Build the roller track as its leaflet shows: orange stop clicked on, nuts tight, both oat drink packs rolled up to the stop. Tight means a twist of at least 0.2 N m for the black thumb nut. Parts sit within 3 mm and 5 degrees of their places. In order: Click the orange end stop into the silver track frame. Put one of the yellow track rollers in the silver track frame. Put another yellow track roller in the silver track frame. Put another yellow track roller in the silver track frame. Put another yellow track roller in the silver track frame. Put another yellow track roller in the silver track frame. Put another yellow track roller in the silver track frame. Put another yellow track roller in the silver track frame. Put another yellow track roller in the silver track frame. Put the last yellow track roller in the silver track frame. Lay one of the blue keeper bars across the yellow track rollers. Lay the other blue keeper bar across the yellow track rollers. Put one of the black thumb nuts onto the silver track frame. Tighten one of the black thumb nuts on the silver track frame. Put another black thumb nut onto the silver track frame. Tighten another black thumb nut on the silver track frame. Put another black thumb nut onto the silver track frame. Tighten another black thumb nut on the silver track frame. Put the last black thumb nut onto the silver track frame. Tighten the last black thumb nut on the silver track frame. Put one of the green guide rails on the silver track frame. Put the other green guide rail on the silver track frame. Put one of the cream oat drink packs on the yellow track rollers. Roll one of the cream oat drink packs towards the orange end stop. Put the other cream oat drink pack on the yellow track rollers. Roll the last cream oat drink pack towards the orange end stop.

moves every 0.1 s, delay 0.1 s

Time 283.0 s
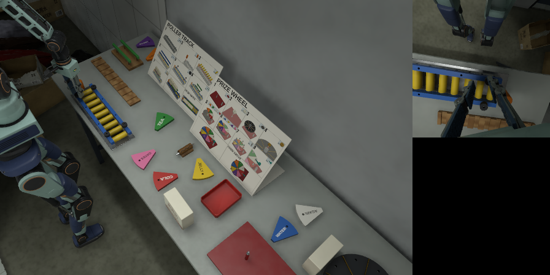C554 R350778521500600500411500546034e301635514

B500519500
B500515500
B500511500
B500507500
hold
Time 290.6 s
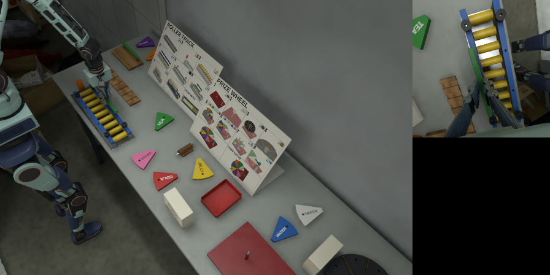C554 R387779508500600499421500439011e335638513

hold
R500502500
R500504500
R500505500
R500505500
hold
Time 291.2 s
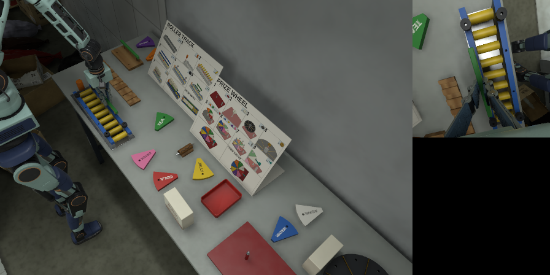C554 R387781508500600499421500438011e336639514

hold
R500501500499500500513
hold
hold
hold
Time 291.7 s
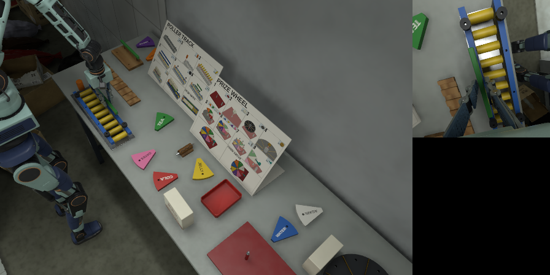C554 R387782508500600499421499439024e336639514

hold
hold
hold
hold
R500488502
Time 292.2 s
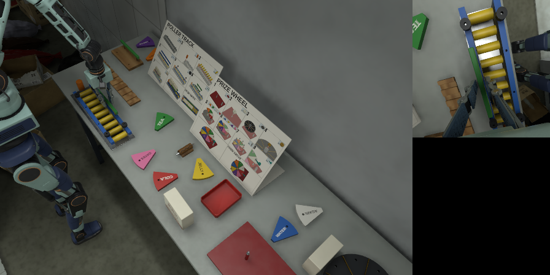C554 R387781507500600499421499439024e336639514

R501477506
R502479521501500500500
R504490537501500501503
R506498553
R506502564
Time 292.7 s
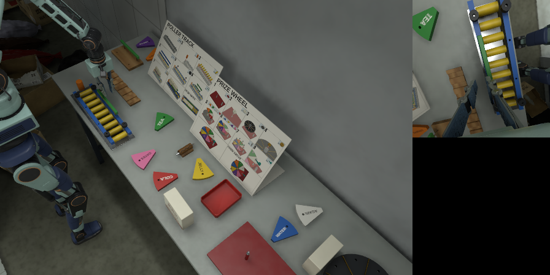C554 R389774522499600500421499439027e329639518

R506503570
R507503568e493526531
R507504570
R507504571
R507504570
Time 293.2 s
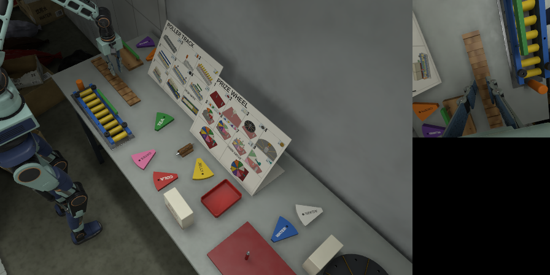C554 R393776560499600499421499439027e327654535

R507503569
R508503569
R508503568
R508504565
R507504558
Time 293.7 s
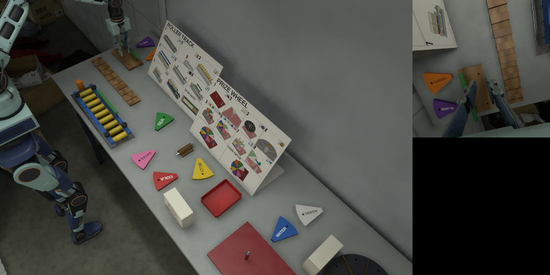C554 R397778597499600498421498438027e333677546

R506505542
R505508527502500499500
R504506513
R502503505
hold
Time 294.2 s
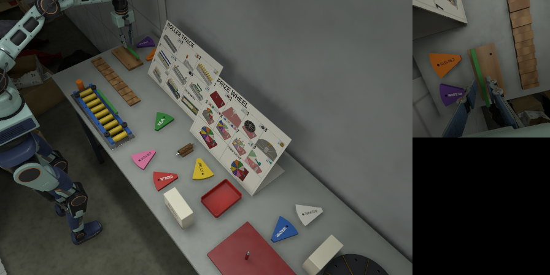C554 R398781610500600499421499438027e340691548

hold
R500509500
R500518500
R500522500
R500520500
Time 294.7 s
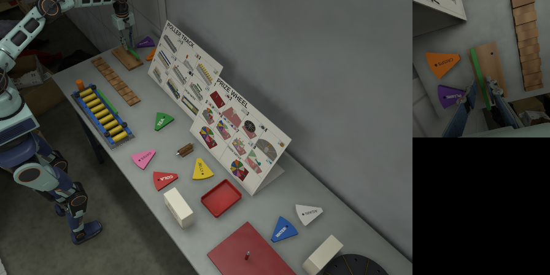C554 R398787610500600500421500438027e340694548

R500512500
hold
hold
R500499500500500500473
hold
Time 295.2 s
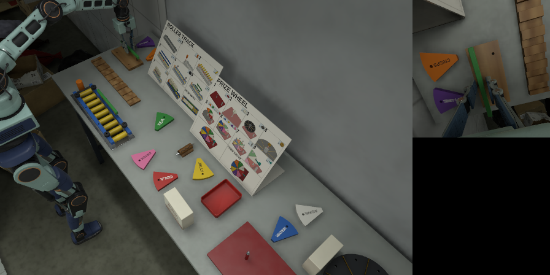C554 R398790610500600500421500438025e340695548

hold
hold
hold
hold
hold
